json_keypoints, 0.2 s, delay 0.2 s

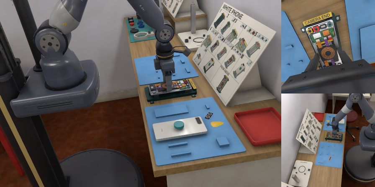R 454 1 43, 0 0 -100, 1 -100 0, 62. Base. Camera 316 -914 593, 2 85 -53, 99 -10 -12
{"arm": {"points": [453.4, 0.6, 162.8, 453.5, 42.1, 42.9, 454.4, -40.1, 42.7]}, "base": [0.0, 0.0, 0.000]}

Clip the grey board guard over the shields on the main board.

{"arm": {"points": [454.3, 29.6, 186.2, 455.2, 75.6, 66.4, 454.6, -15.7, 66.1]}}
